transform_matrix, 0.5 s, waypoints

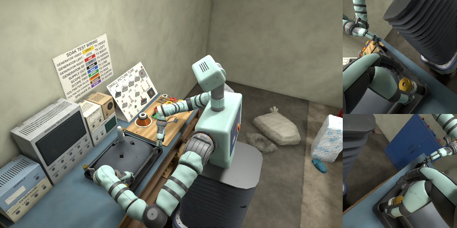R 337 44 874, 0 0 -100, -16 99 0, 50, tips 13 8 104, 20 71 106, 6 70 106. L 367 366 875, 0 -1 -100, 22 97 0, 50, tips 12 -8 104, 20 -70 105, 5 -71 105. Base. Camera -98 873 1868, 32 -71 -63, -91 -41 0
right matrix: -0.987 -0.158 0.002 0.337 -0.158 0.987 0.004 0.044 -0.002 0.003 -1.000 0.874; gripper: 0.050; thumb: 0.013 0.008 0.104; index: 0.020 0.071 0.106; middle: 0.006 0.070 0.106
left matrix: -0.975 0.223 0.000 0.367 0.223 0.975 -0.005 0.366 -0.001 -0.005 -1.000 0.875; gripper: 0.050; thumb: 0.012 -0.008 0.104; index: 0.020 -0.070 0.105; middle: 0.005 -0.071 0.105
base: 0.000 0.000 0.000

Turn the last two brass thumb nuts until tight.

right matrix: -0.988 -0.156 -0.003 0.362 -0.156 0.988 0.000 0.048 0.003 0.000 -1.000 0.874; thumb: 0.013 0.008 0.105; index: 0.020 0.070 0.106
left matrix: -0.975 0.221 -0.005 0.360 0.221 0.975 -0.017 0.352 0.001 -0.018 -1.000 0.875; index: 0.021 -0.070 0.105; middle: 0.005 -0.070 0.105
base: 0.000 0.000 -0.001
